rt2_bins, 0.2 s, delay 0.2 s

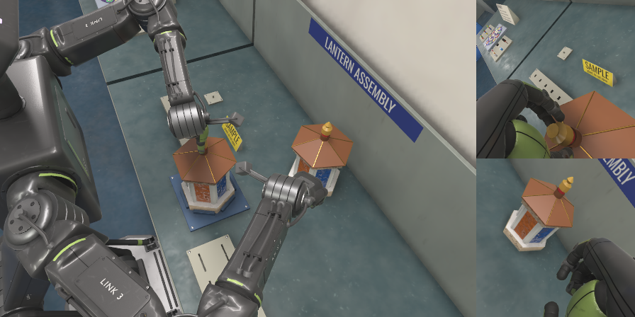R 501 -259 1010, 0 0 -100, 87 50 0, 17, tips 17 24 106, 17 69 108, 6 43 74, -10 40 66, -21 39 59. L 370 1 1011, 0 0 -100, -32 -95 0, 32, tips 15 -23 124, 23 -70 125, 6 -70 126, -10 -40 66, -21 -39 60. Base. Camera 218 -588 1731, 24 56 -80, 92 -40 0

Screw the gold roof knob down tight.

0 128 128 128 128 128 128 210 128 128 128 128 128 128 128 128 128 128 128 128 128 128 128 128 128 128 128 128 128 200 128 127 128 128 128 128 128 128 128 128 128 128 128 128 128 128 128 128
